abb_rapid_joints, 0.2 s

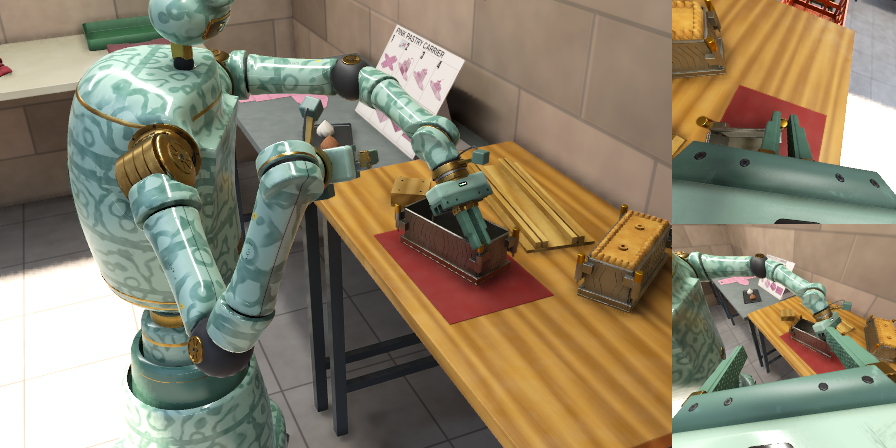R joints 41 46 26 121 -101 122 -73, 375 -279 333, 23 91 -35, 96 -16 22, 110. L joints 100 1 -101 63 -99 41 -6, 630 -144 105, 36 -60 -71, -86 -51 -1, 11. Torso joints 276. Base. Camera 423 -1275 799, -4 87 -50, 100 3 -4
T_ROB_R: MoveAbsJ [40.6,46.2,26.4,121.0,-100.6,121.9,-73.3], vmax, fine, tool0;
T_ROB_R: g_MoveTo 110.0;
T_ROB_L: MoveAbsJ [100.3,1.0,-101.2,63.5,-98.9,41.3,-6.4], vmax, fine, tool0;
T_ROB_L: g_MoveTo 10.9;
Set_torso [276.2];
Set_base [0.0,0.0,0.0];

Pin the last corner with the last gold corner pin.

T_ROB_L: MoveAbsJ [99.7,0.8,-101.4,63.0,-99.0,40.9,-6.5], vmax, fine, tool0;
T_ROB_L: g_MoveTo 0.1;
Set_base [-0.1,0.0,0.0];
